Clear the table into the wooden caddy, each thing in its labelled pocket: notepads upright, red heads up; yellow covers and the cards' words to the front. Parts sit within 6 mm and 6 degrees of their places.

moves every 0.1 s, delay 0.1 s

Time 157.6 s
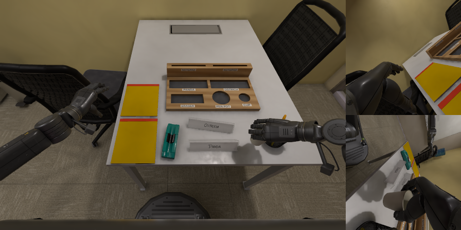C556 R585636323502587550400500504053t515508625i521575626m504577625r487572622l472573609e622598225 L428631358515582556478558421096t515512623i521394624m504394625r487393622l472396602e374591247 E500554

R504488548500505500500
R505495551500505500500
R505500551500505501500
R505502552501505500500
R505503551501505500500
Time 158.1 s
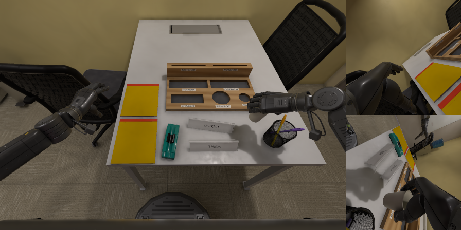C556 R588632348506587549401500513052t515508625i521574626m504576625r487572622l472573609e621600248 L428632357515582555478557421096t515512623i521394624m504394625r487393622l472396602e374591247 E500554

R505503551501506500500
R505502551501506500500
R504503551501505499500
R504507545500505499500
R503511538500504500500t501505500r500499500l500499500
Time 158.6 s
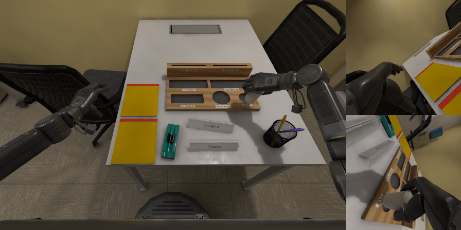C556 R591634375511587548402500522051t515509625i521574626m504576625r487572622l472573609e610601271 L428632357515582555478557421096t515512623i521394624m504394625r487393622l472396602e374591247 E500554

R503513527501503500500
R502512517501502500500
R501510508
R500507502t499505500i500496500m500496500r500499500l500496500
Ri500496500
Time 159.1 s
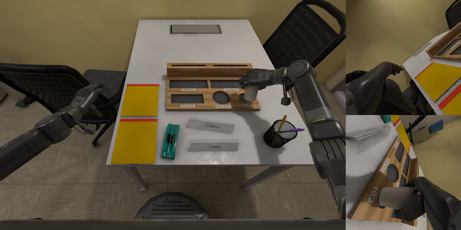C556 R592641386513587547403500526045t516513625i521571626m504575625r487571622l472572609e602598283 L428632357515582555478557421096t515512623i521394624m504394625r487393622l472396602e374591247 E500554

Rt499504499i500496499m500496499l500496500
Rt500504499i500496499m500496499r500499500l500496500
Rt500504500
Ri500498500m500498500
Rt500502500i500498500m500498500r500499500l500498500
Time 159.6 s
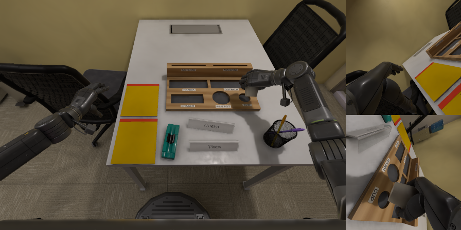C556 R592641386513587548403500526034t515519624i521566625m504569624r487570622l472565609e602599283 L428632357515582555478557421096t515512623i521394624m504394625r487393622l472396602e374591247 E500554

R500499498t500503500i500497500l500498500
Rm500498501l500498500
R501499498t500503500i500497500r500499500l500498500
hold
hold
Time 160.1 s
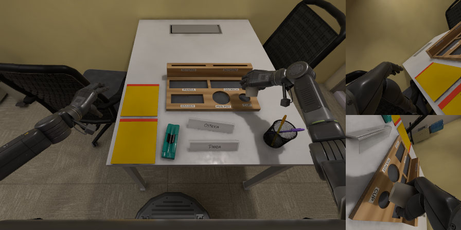C556 R593641385513587548403500526031t515520624i521564625m504567625r487569622l472562609e602599283 L428632357515582555478557421096t515512623i521394624m504394625r487393622l472396602e374591247 E500554

hold
R499501498501500499500
R498503496501500498500
R499506496
R500508498501500499500t500505499i500497499m500497499r500499500l500498500
R500511499
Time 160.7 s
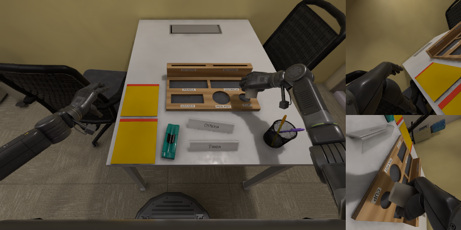C556 R592643384515586549403502526029t515520624i521563625m504566625r487568622l472562609e603600281 L428632357515582555478557421096t515512623i521394624m504394625r487393622l472396602e374591247 E500554

R499510499
R500507499
R500505500
R500502500
hold
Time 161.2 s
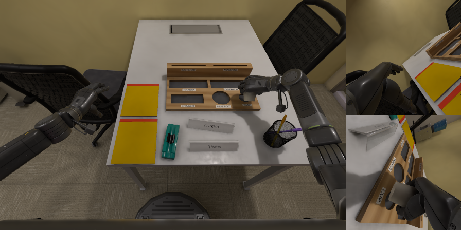C556 R592648384515586549403502526025t515523624i521562625m504564625r487567622l472560609e601602281 L428632357515582555478557421096t515512623i521394624m504394625r487393622l472396602e374591247 E500554

hold
Rt500501500i500499500
Rt500499500i500501500
Rm500501500r500501500l500501500
Rt500498500i500502500m500502500r500502500l500502500
Rt500498500i500503500m500503500r500503500l500503500
Rt500497500i500503500m500504500r500504500l500504500
Rt500491500i500513500m500512500r500510500l500510500
Rt500486501i500518501m500517501r500513500l500520500
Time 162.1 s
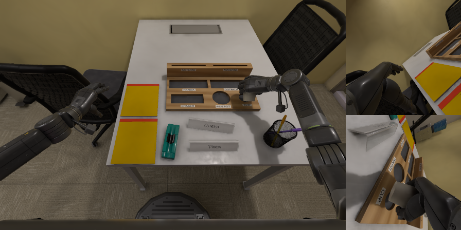C556 R592648384515586549403502526031t515520624i521565625m504567625r487571622l472563609e601602281 L428632357515582555478557421096t515512623i521394624m504394625r487393622l472396602e374591247 E500554

Rt500483501i500521501m500519501r500515500l500524499
Rt500484500i500518500m500518500r500516500l500523497
Rt500491500l501513497
Rt500497500
Rt500501500
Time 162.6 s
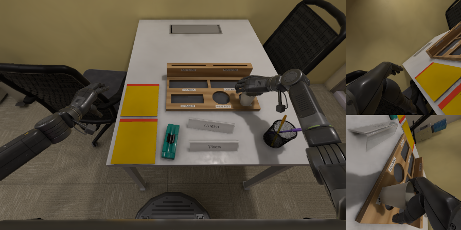C556 R592648384515586549403502526079t515498624i521592625m504593625r487593622l472595607e601602281 L428632357515582555478557421096t515512623i521394624m504394625r487393622l472396602e374591247 E500554

hold
hold
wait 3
R500497498
R499492495
R498485491
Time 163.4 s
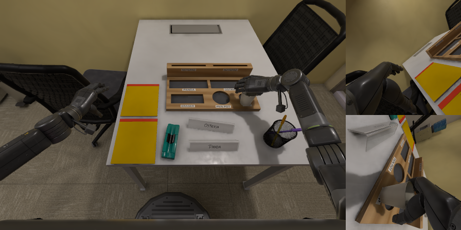C556 R592647384515586549403502526080t515499624i521594625m504594625r487594622l473595607e601602281 L428632357515582555478557421096t515512623i521394624m504394625r487393622l472396602e374591247 E500554

R497478487
R497478487
R497481489
R498488493
hold
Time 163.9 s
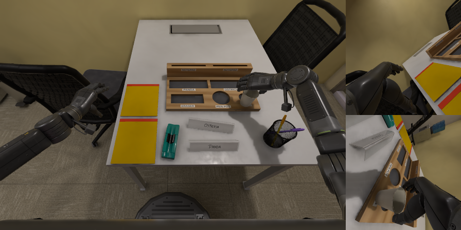C556 R590638379515586549403502526080t515499624i521594625m504594625r487594622l473595607e606602276 L428632357515582555478557421096t515512623i521394624m504394625r487393622l472396602e374591247 E500554

hold
hold
hold
Rt500498500i500503500m500502500r500503500l500502499
Rt500495500i500506500m500505500r500506500l500504498
hold
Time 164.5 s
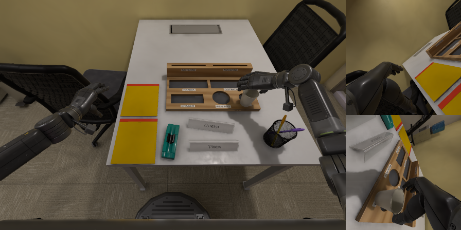C556 R590637378515586549403502526082t515498624i521596625m504596625r487596622l473596606e607601275 L428632357515582555478557421096t515512623i521394624m504394625r487393622l472396602e374591247 E500554

hold
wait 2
R500500499
R500504498
R501509497499501501500
R501513497
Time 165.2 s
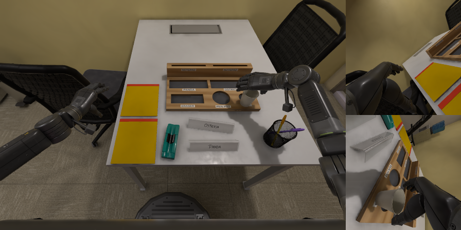C556 R590638378515586549403502526090t515494624i521600625m504599625r487600622l473599605e607602275 L428632357515582555478557421096t515512623i521394624m504394625r487393622l472396602e374591247 E500554

R501514497500500501500
R501512497500500501500
R501508498
hold
R500501499
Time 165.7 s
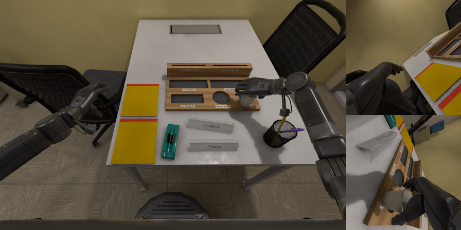C556 R591644377514587548404500527090t515494624i521600625m504599625r487600622l473599605e606604274 L428632357515582555478557421096t515512623i521394624m504394625r487393622l472396602e374591247 E500554

hold
hold
Rt500503500i500496500m500496500r500498500l500502499
Rt500505500i500494500m500494500r500496500l500501500
Rt500505500i500494500
Rt500505500i500494500m500494500r500496500l500499501
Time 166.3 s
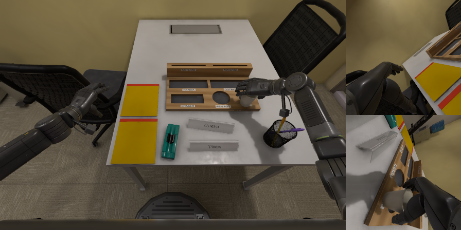C556 R590645376514587548404500527081t515498624i521595625m504595625r487597622l472601604e606604273 L428632357515582555478557421096t515512623i521394624m504394625r487393622l472396602e374591247 E500554

Rt500505500i500494500m500495500r500496500l500496502
Rt500505500i500494500m500495500r500496500l500496502
Rt500504500i500494500m500495500r500496500
Rt500504500i500494500m500495500r500496500l500496502
Rt500504500i500494500m500495500r500496500l500496502
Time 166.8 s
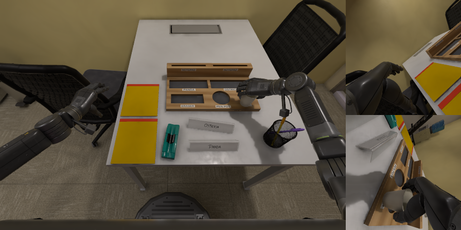C556 R591645376514587548404500527066t515505624i521585625m504587625r487591622l473596607e606604273 L428632357515582555478557421096t515512623i521394624m504394625r487393622l472396602e374591247 E500554

Rt500504500i500495500m500495500r500496500l500496502
Rt500504500i500495500m500495500r500495500l500495502
Rt500499500i500499500m500495500r500495500l500495501
Rm500495500r500495500l500495501
Rm500495500r500495500l500496500
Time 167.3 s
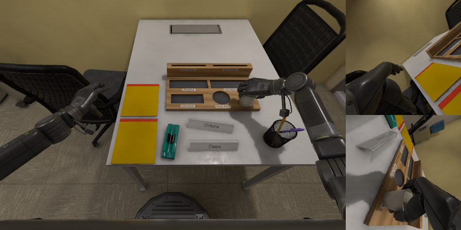C556 R591645376514587548404500527057t515507624i521580625m504579625r487584622l473587609e606604273 L428632357515582555478557421096t515512623i521394624m504394625r487393622l472396602e374591247 E500554

Rt500504500i500499500m500501500r500492500l500493500
Rt500507500i500498500r500493500l500491500
Rm500501500
Ri500497500m500498500r500497500l500496500
Ri499496500m500497500
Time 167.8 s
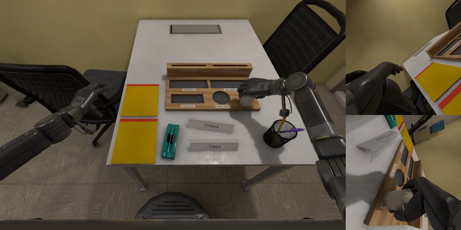C556 R591645376514587548404500527055t515509624i521580625m504579625r487574622l473576610e606604273 L428632357515582555478557421096t515512623i521394624m504394625r487393622l472396602e374591247 E500554

hold
Ri500497500
hold
R500496500
R501493501
R502491506500500501500
R503492512499500501500
R504495519499500501500t500505500i500496500m500497500r500498500l500498500
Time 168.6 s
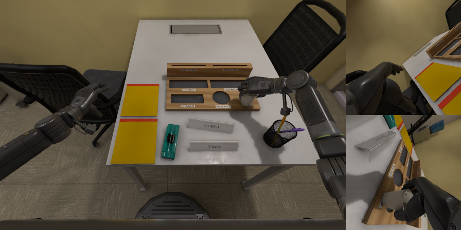C556 R591643377513587548404500527054t515509624i521578625m504578625r487574622l473576610e606603275 L428632357515582555478557421096t515512623i521394624m504394625r487393622l472396602e374591247 E500554

R505498521499500501500
R503500515
R501501508
R501501502
hold
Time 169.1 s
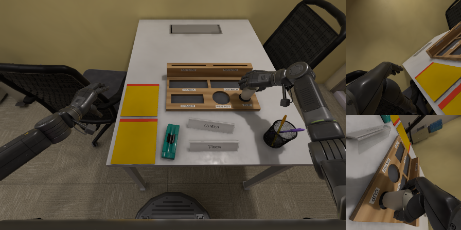C556 R592642385512588547404499527053t515509624i521577626m504577626r487572622l473574610e602599284 L428632357515582555478557421096t515512623i521394624m504394625r487393622l472396602e374591246 E500554

hold
R501501500
R501503500
R500506500500500501500
R500508499
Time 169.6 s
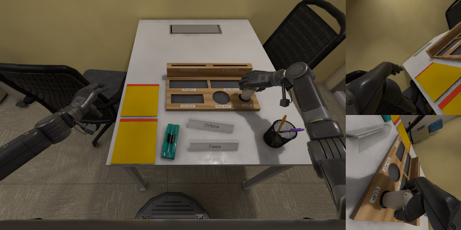C556 R593643386512588547404499527052t515510625i521577626m504577626r487572622l473574610e601599284 L428632357515582555478557421096t515512623i521394624m504394625r487393622l472396602e374591247 E500554

R500509499
R500508499
R500506500
R501504500
hold
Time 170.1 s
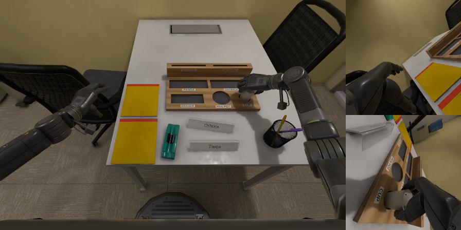C556 R593648386511588547404498527051t515510625i521577626m504577626r487572622l473574610e600600285 L428632357515582555478557421096t515512623i521394624m504394625r487393622l472396602e374591247 E500554

R500500499
Rt500506499i500497499m500497499r500498500l500498500
hold
Rt500504500i500498500m500498500r500499500l500499500
Rt500501500i500499500m500500501r500501500l500501500
Rt500499500i500501500m500501500r500502500l500502500
Rt500498500i500502500m500502500r500502500l500503500
Rt500498500i500503500m500503499r500503500l500503500
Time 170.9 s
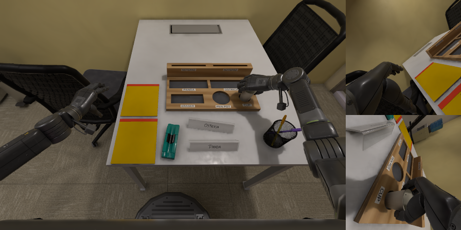C556 R593648386511588547404498527052t515510624i521577625m504577626r487572622l472574610e600600285 L428632357515582555478557421096t515512623i521394624m504394625r487393622l472396602e374591247 E500554

Rt500497500i500503500m500503500r500503500l500504500
Rt500495500i500507500m500507500r500507500l500508500
Rt500490500i500512500m500513500r500515500l500515499
Rt500487500i500516500m500516500r500522499l500518497
Rt501489500i500514500m500514500r500518499l500514496
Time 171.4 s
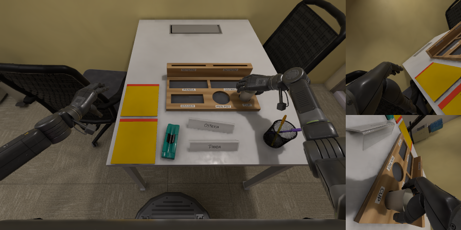C556 R593648386511588547404498527072t514501624i521589626m504589626r487585622l472589609e600600285 L428632357515582555478557421096t515512623i521394624m504394625r487393622l472396602e374591247 E500554

Rt501495500l500508497
Rr500504500
Rt500501500
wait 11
R500496498
R499492496
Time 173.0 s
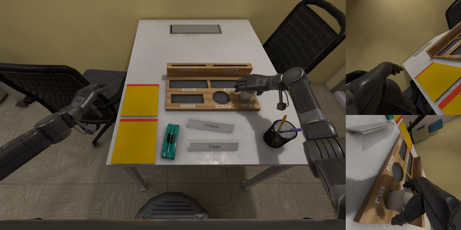C556 R593648386511588547404498527090t515494624i521600625m504599626r487600622l472598606e600600285 L428632357515582555478557421096t515512623i521394624m504394625r487393622l472396602e374591247 E500554

R499487493
R498482490
R497476488
R496472486
R491472484499500500500
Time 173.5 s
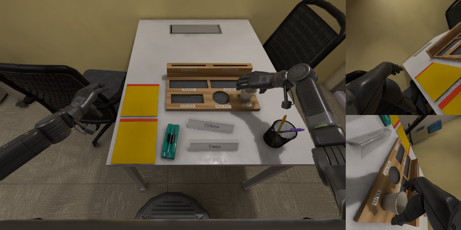C556 R592639381512588547404498527090t515494624i521600625m504599626r487600622l472598606e604600280 L428632357515582555478557421096t515512623i521394624m504394625r487393622l472396602e374591247 E500554

R485475481
R475481478499499501500
R467488475498498501500
R460495472
R455499470498498500500
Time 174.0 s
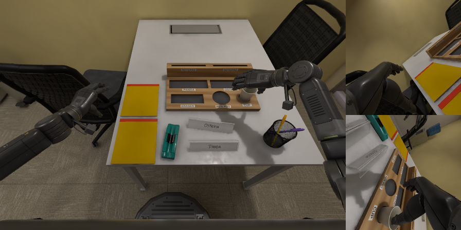C556 R580630371511589545403499526090t515494624i521600625m504599626r487600622l472598606e609602272 L428632357515582555478557421096t515512623i521394624m504394625r487393622l472396602e374591247 E500554

R453501469497498500500
R453501470497498501500
R453502470
R454502470498498500500
R454501470497498500500
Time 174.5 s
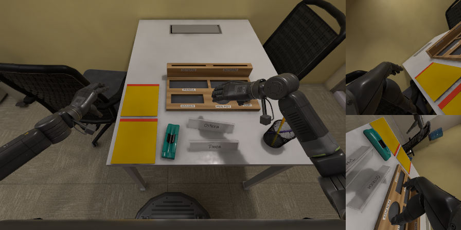C556 R555631355509590542403499523090t515494624i521600625m504599626r487600622l472598606e607607266 L428632357515582555478557421096t515512623i521394624m504394625r487393622l472396602e374591247 E500554

R453501470497498501500
R453502469498498501500e481516497
R454502470498498500500e478516498
R454501470498499500500e476515500
R455501470497499501500e475514501
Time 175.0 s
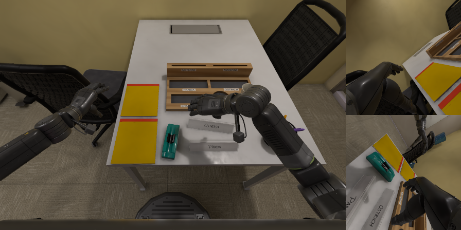C556 R530632339508592539402500520090t515494624i521600625m504599626r487600622l472598606e599615265 L428632357515582555478558421096t515512623i521394624m504394625r487393622l472396602e374592247 E500554

R454502470497498501500e473515501
R455502471498498500500e471514501
R457503472498498500500e470513500
R460505475498498501500
R469509482
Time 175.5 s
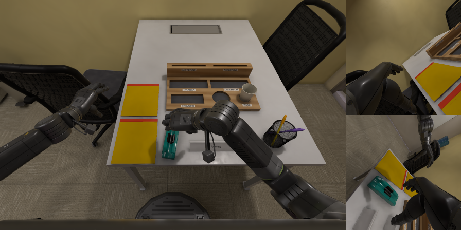C556 R507634324507594535402500517090t515494624i521600625m504599626r487600622l472598606e584622265 L428632357515582555478558421096t515512623i521394624m504394625r487393622l472396602e374592247 E500554

R479511489499499500500
R489512496
R496510500
hold
hold
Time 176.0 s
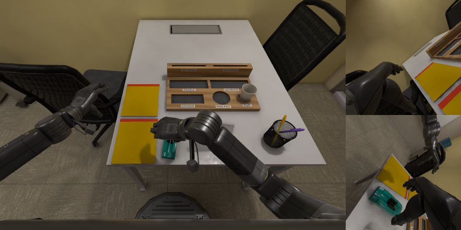C556 R498639320506594534401501516090t515494624i521600625m504599626r487600622l472598606e577625264 L429632357515582555478558421096t515512623i521394624m504394625r487393622l472396602e375592247 E500554

R501500501
hold
Rt500504500i500497500m500498500r500497500l500497501
R501504502t500506500i500495500m500496500r500495500l500495502
R501511505m500496500r500495500l500496502
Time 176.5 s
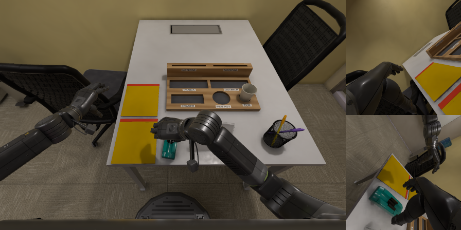C556 R498639320506594534401500516086t515497624i521598626m504598626r487598622l473595607e578625263 L429632358515582555478558421096t515512623i521394624m504394625r487393622l472396602e374592247 E500554

R502522508t500505500i500496500m500495500r500495500
R502529511i500496500m500495500r500495500
R503531511t500501500i500499500m500501500
R503527509t500509501i500496501m500498500
R502519507t499501500i500498500m500498500
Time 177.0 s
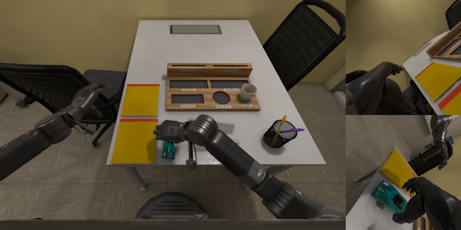C556 R499652325506594534401501516076t516502624i521592626m504594626r487591622l473592608e579625262 L429632357515582555478558421096t515512623i521394624m504394625r487393622l472396602e374592247 E500554

R501511504t500506500i500497500m500498500
R501504502t500513500i499494500m500496500
R501501501t500497500i500501500m500499500
hold
hold
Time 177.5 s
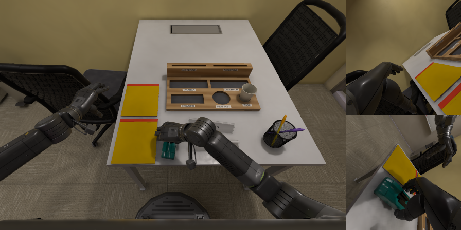C556 R499657327506594534401500516064t515510625i521588626m504590626r487591622l473592608e579626261 L429632357515582555478558421096t515512623i521394624m504394625r487393622l472396602e374592247 E500554

hold
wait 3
R501500501
hold
hold
R501499500
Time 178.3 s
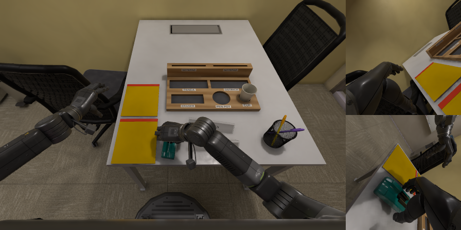C556 R499657327506594534401500516072t515503625i521590626m504590626r487591622l473592608e579626261 L429632357515582555478558421096t515512623i521394624m504394625r487393622l472396602e374592247 E500554

Rt500503500i500497500m500495500r500495500l500496501
hold
Rt500503500i500497500m500495500r500495500l500495501
Rt500503500i500497500m500495500r500495500l500494500
Rt500503500i500497500m500495500r500495500
Rt500503500i500497500m500495500r500495500l500496500
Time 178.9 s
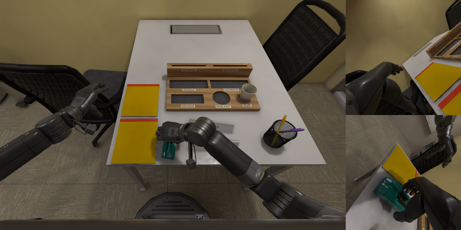C556 R499657327506594534401500516062t515507625i521586626m504583626r487583622l473584609e579625261 L429632357515582555478558421096t515512623i521394624m504394625r487393622l472396602e374592247 E500554

Rt500503500i500497500m500495500r500495500l500495500
Rt500503500i500496500m500494500r500495500l500495500
Rt500504500i500496500m500494500r500495500l500496500
Rt500499500i500496500m500499500r500495500l500495500
Ri500495500r500495500l500495500
